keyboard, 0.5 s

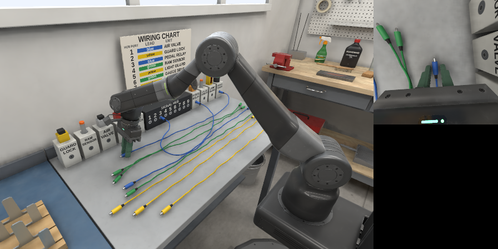R -237 542 687, -19 97 -17, -66 0 75, 21. Base. Camera 556, 1 51 86, 100 -1 0

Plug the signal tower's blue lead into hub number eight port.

> w1 x21
